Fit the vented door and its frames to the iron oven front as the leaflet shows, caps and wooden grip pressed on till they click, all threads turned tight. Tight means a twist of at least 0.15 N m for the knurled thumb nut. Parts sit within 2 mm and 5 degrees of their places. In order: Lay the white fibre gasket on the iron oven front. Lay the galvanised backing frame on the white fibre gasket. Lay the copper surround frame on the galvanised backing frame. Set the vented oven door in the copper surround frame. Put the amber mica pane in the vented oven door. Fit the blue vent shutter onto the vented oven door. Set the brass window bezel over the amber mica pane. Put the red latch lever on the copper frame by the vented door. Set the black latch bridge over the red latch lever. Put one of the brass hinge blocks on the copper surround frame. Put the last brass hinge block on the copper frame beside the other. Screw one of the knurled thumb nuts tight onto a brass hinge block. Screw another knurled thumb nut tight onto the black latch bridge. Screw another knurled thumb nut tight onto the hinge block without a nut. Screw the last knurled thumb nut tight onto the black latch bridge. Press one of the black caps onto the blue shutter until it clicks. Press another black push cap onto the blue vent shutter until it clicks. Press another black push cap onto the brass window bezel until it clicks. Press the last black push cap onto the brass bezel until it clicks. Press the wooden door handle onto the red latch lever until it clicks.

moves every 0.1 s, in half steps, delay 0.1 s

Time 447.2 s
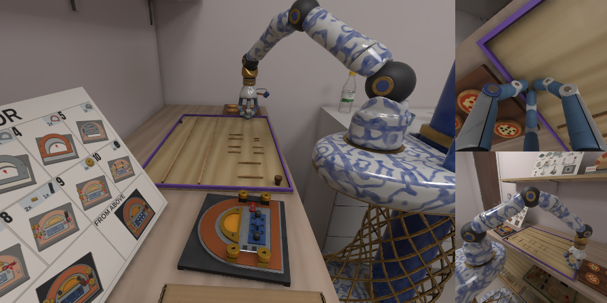C525 R521585529499600499411499454011t500486645i512507644m489507645e558481469

hold
R500498502
R501500504
R501500504
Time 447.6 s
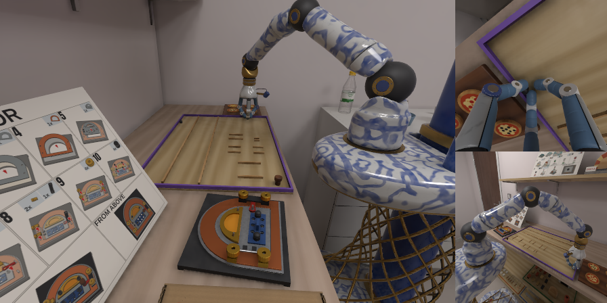C525 R521585530499600499411499454011t500486645i512507644m490507645e558481469

hold
hold
Ri499500500m500498500
Rt500501500m501498500
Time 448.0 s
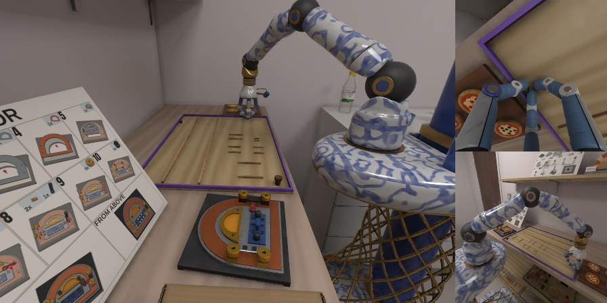C525 R521585530499600499411499454011t500486645i512507644m490507645e558481469

Ri498499500
Rt500502500m501498499
hold
Ri499499499m501497499
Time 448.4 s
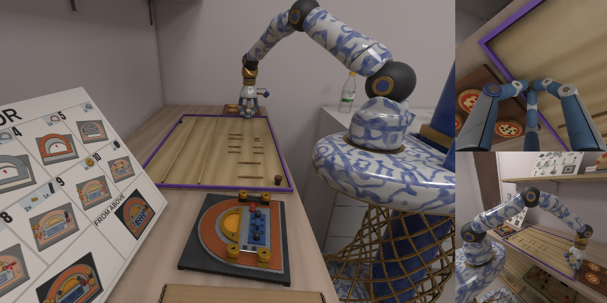C525 R521585530499600499411499454009t500486645i511506644m491508645e558481469

Rt500502499
hold
Ri499500500m501497499
Ri500500501
Rt500499501i503502502m497499501
R500500500t500495501i506504502m494501501
R500500498t500495501i506504502m492502502
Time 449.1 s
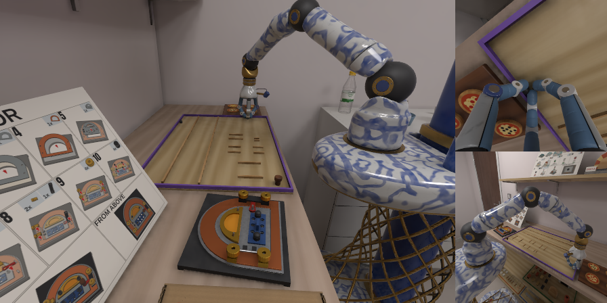C525 R521585530499600499411499454012t500485646i512507645m489508645e558481469

Rt500495501m493502502
Rt500496501
Rt500496501i502501501
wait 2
R500502502t500504500i496498500m504498500
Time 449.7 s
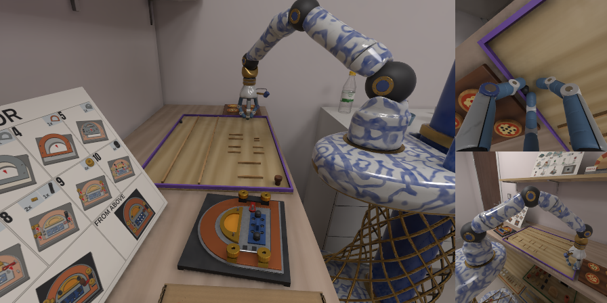C525 R521585530499600499411499454021t500480646i516509646m484509646e558481469

hold
R500502502t500505500m504497500
R500502502t500501499i499499499m502499499
Rt500504498i495497497m505496497
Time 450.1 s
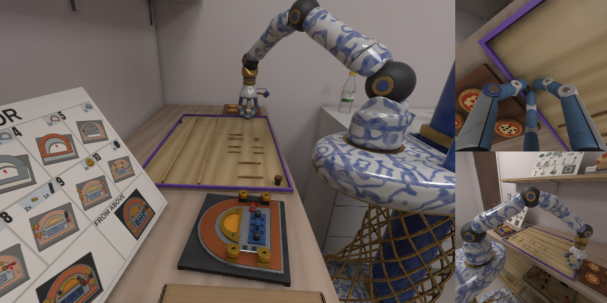C525 R521585530499600499411499454013t500484646i512507646m488508647e558481469

Rm505496497
hold
Rt500502499i499500500m501498499
Ri501500501
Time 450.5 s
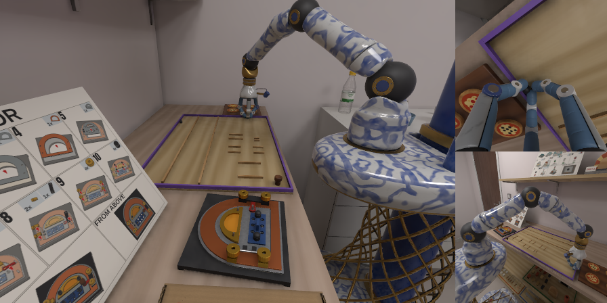C525 R521585530499600499411499454009t500485646i508505644m490507645e558481469

hold
Rm501497499
hold
hold
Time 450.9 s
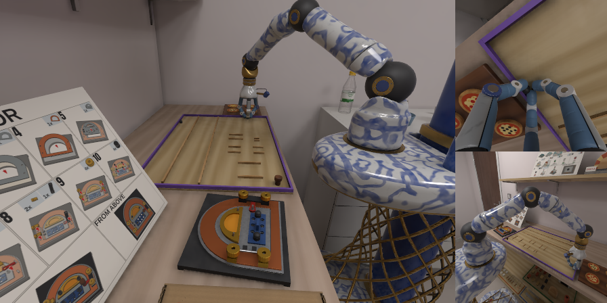C525 R521585530499600499411499454010t500485646i509505645m489507646e558481469

R499496496
R499492492
R500494484
R499498480
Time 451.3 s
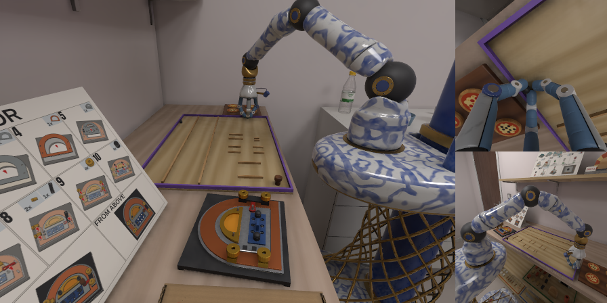C525 R521584528499600499411499454010t500485646i509505645m489507646e558479468

R500504484
R499506490
hold
R500502498
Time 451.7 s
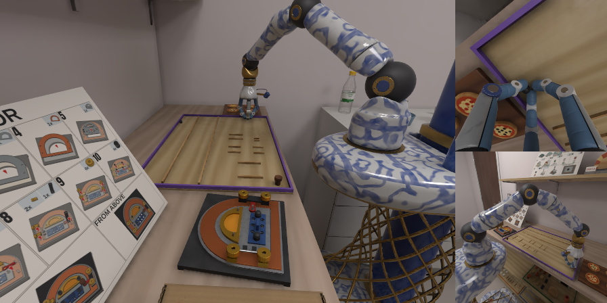C525 R520585526499600499411499455010t500485646i509505645m489507646e557478467

hold
hold
Rm501497500
Rt500501500m500499500
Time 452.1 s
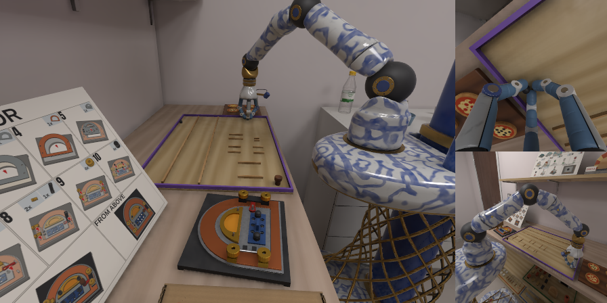C525 R521585526499600499411499454010t500485645i509505645m489507646e557478467

Rt500499500m499500500
R500500500t500499500i501501500m499501500
Rt500498500i502501500m498501500
Rt500498500
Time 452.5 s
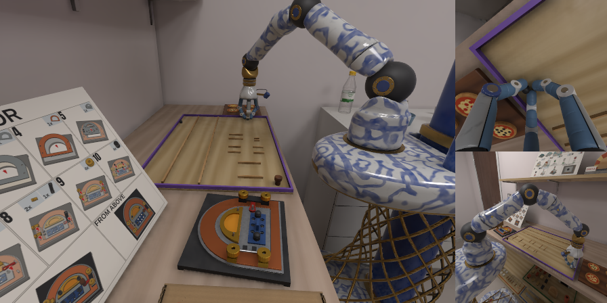C525 R521585526499600499411499455012t500484646i510506645m488508646e557478467

Ri502501500
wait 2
R500498500
hold
R500498500i502501500m498501500
R500498500i503502501m497501500
R501496504t500499501i504502502m497501501
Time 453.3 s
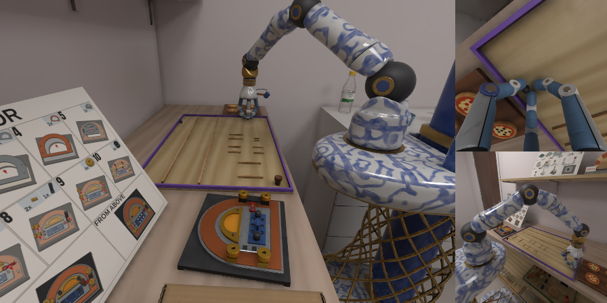C525 R521585526499600499411499454016t500482646i513507645m486509646e558478467

R501496510
R502500512i502501501
R500502512i501501500
R499504508i501501500
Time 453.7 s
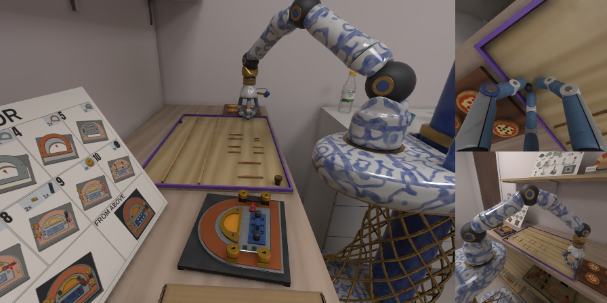C525 R521584528499600499411499454021t500481647i516509646m484510647e558479468

hold
R500502500
Rm499500500
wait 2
Rt500505500i496498500m504497500
R502502500
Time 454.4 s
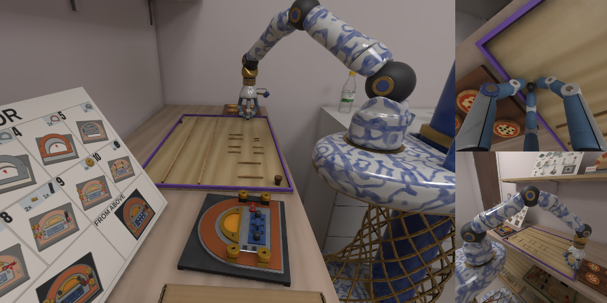C525 R521585529499600499411499454021t500481646i516509646m484510646e558480468

Rt500505500
Rt500505500i496498500m504497500
Rt500505500i496498500m504498500
Rt500505500i496498500m504497500
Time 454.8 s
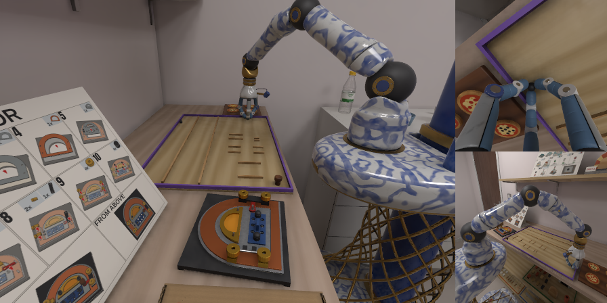C525 R521585529499600499411499454011t500487647i512507647m488507647e558480468

Rt500502498i497498498m504498498
Rt500505496i493496495m508496495
hold
Rm506497496
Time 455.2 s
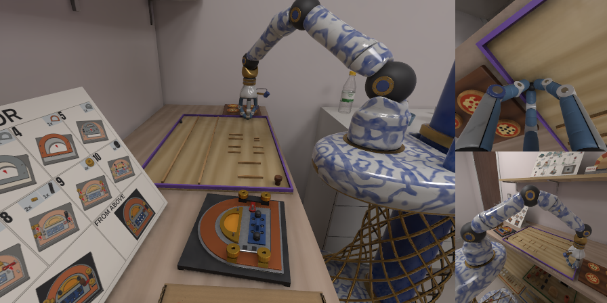C525 R521585529499600499411499454009t500488646i511507646m489506646e558480468

R502494500t500505498i494497497
R502484500
R500476500
R500476500
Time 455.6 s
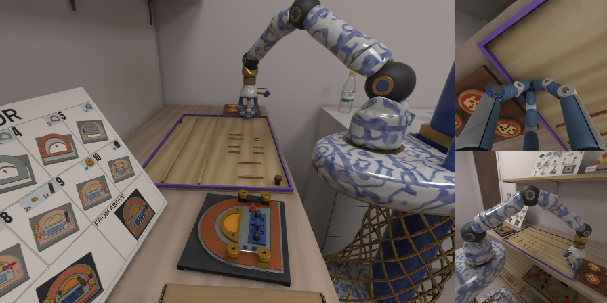C525 R521583529499600499411499454009t500488646i511507646m489506646e558479467

R500482500
hold
hold
hold
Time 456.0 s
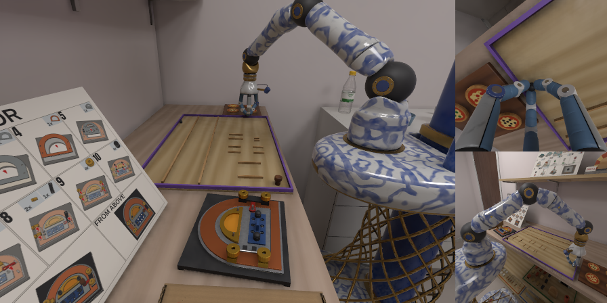C525 R521580529499600499411499454009t500488646i511507646m489506646e559478467

R499478494
R500460484
R497460450e502456457
R492476414e500446439
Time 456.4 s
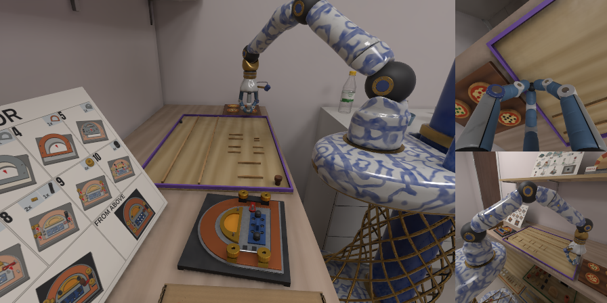C525 R521575526499600499411499455009t500488646i511507646m489506646e560472463

R488488387e502442427
R488496372
R487500366
R487502363
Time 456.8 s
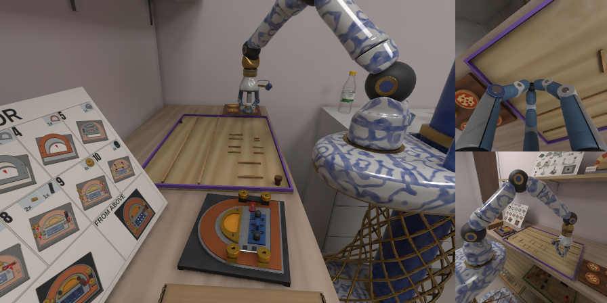C525 R519572503499600500411499455009t500488646i511507646m489506646e561461447

R487502363498498500500
R487500365
R487500366
R487500365
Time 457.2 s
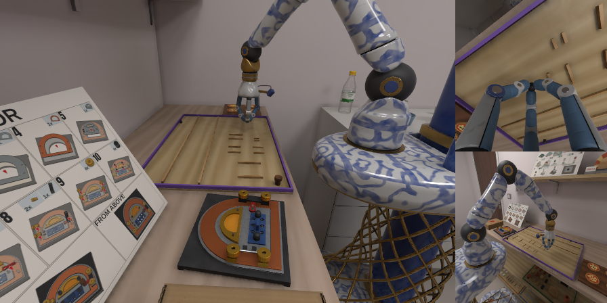C525 R516572475499600500411499454009t500488646i511507646m489506646e564453433

R487500365
R487500366
R487502366
R487502365
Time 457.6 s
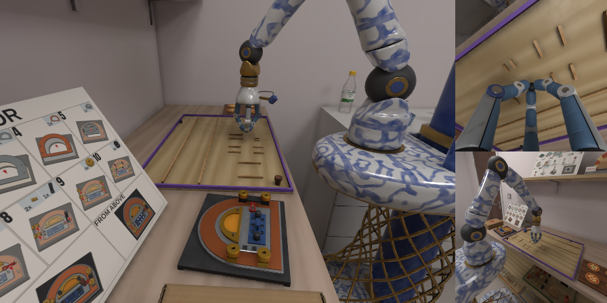C525 R514573446500600500411500454009t500488646i511507646m489506646e567450421

R487500366
R487500366e504498445
R487500366i495495497e502500445
R485498367
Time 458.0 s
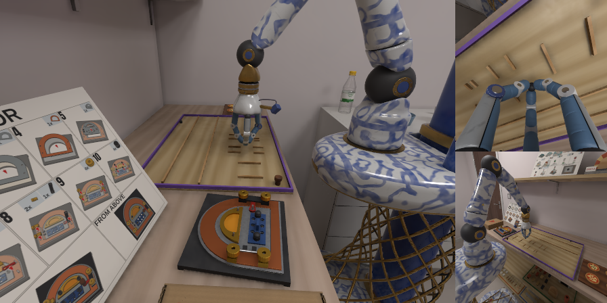C525 R511573419500600500411500454009t500488646i511507646m489506646e567449410

R485498365498500502500
R487500365
R489500364
R487498366i494497497
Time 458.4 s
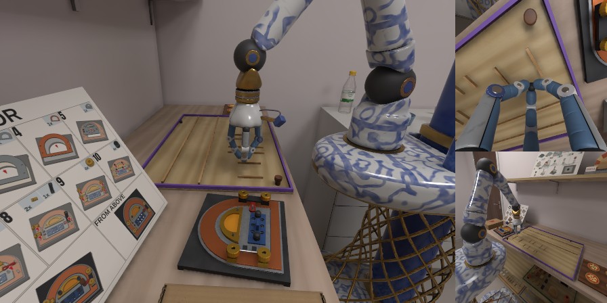C525 R509573390500600500411500454009t500488646i512506646m489506646e566451399

R485498367
R488500370
R490502384
R491506404
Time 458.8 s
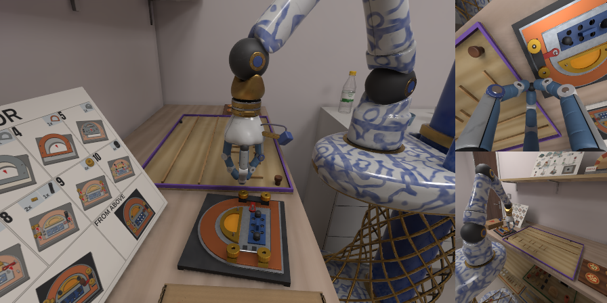C525 R507573366500600501411500454009t500488646i511506646m489506646e564455391

R493516438
R495522466
R498516488
R500506498
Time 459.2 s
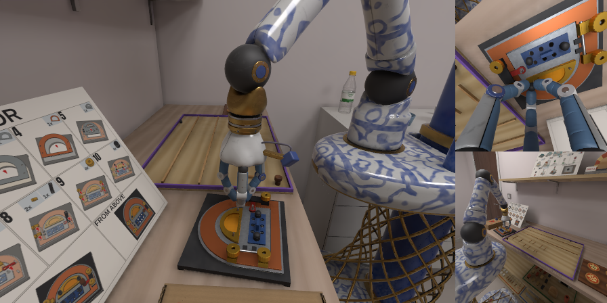C525 R505576351500600500411500454009t500488646i511507646m489506646e561460383

hold
hold
R498502500
R496504501500502500500
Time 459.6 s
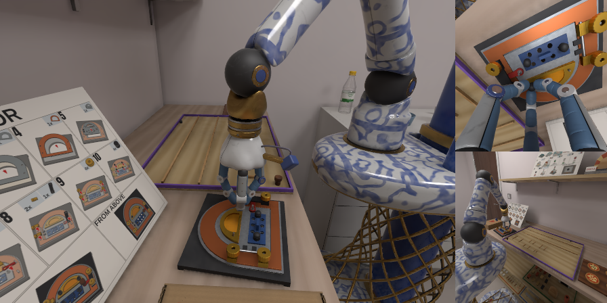C525 R505577351500600500411500454009t500488646i511507646m489506646e561460383

R496506503
R498506502
R500508500
R500508500
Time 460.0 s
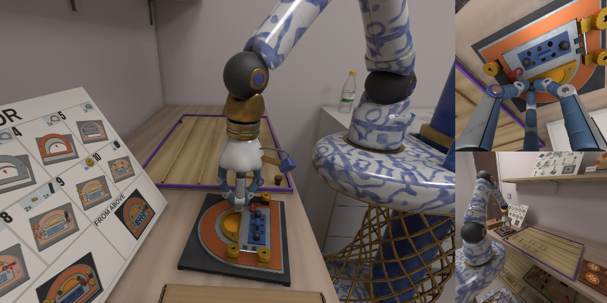C525 R505578352500600500411500455009t500488646i511507646m489506646e560461382

hold
hold
hold
Rt500502499i497498499m503498499
Rt500499500i499500500m501500500
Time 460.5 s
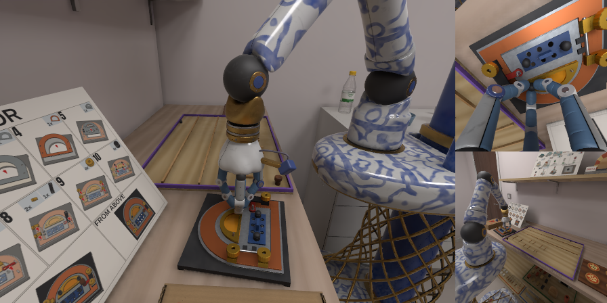C525 R505579352500600500411500455009t500488646i511507646m489506646e559461382

Ri501500500m499501500
Rt500498500i501501500m499501500
Rt500498500i502501500m498501500
hold
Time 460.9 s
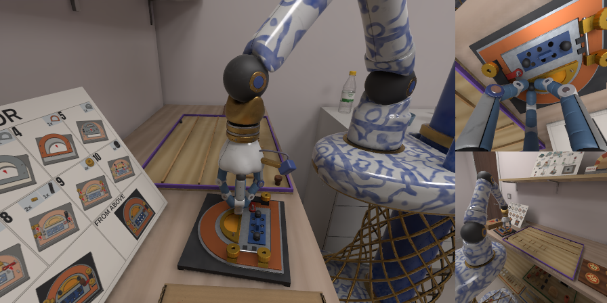C525 R505579352500600500411500455012t500486646i513507646m488507646e559461382

Rt500498500
Rt500498500
Rm499501500
hold
R500498500
R500496500m499500500
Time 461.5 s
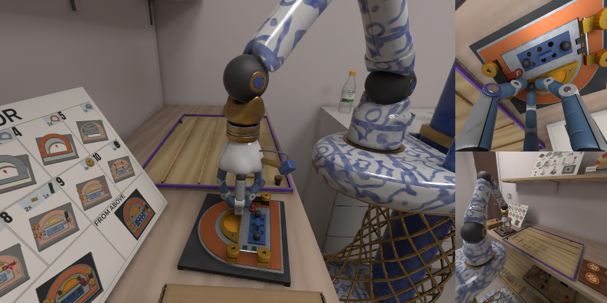C525 R505579352500600500411500455016t500483646i514508646m486508646e559461382

R500492498
R500490498
R500490500t500505500i496498500m504498500
hold
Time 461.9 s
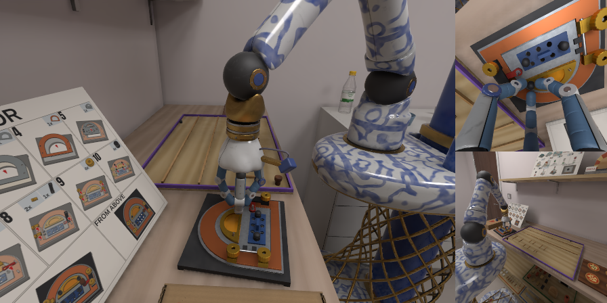C525 R505577351500600500411500455017t500484646i514508646m485508646e560461383

R498496500t500505500i496498500m504498500
Rt500505500i496497500m504497500
Rt500505500i496497500m504497500
Rt500505500i496497500m504497500
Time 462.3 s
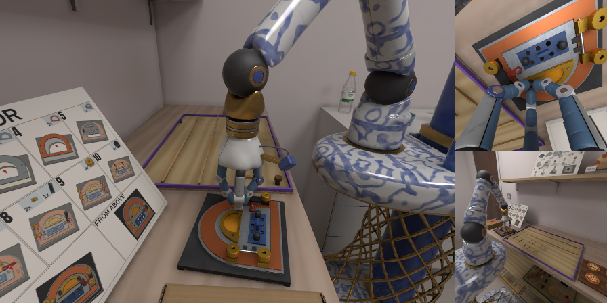C525 R505577351500600500411500455005t500490647i509505647m490506647e560461383

R500502500t500505500i495497500m505497500
R500506500t500501499i498499499m502499499
R500508500t500504497i495497496m505497496
R500512500t500506496i493496495m507496495
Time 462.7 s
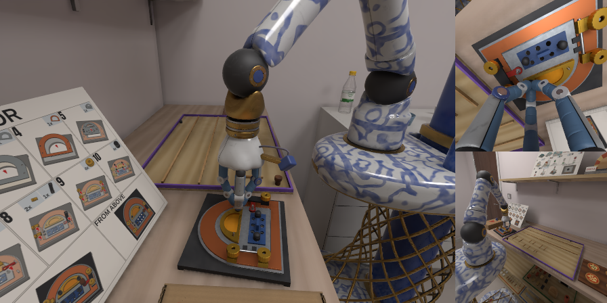C525 R505577351500600500411500455000t500492647i507504647m492504647e560461383

R502514500
R502516500
R500518500t500505498
R500520500
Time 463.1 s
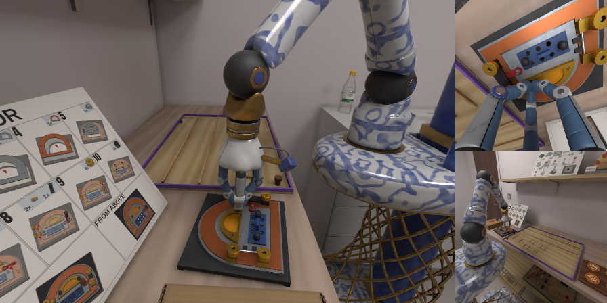C525 R505578351499600500411499455000t500493646i507504646m493504646e560461382

R500522500
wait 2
R500512500
R500502500t500504498i495497497m505497497
R500492500t500501499i498499499m502499499
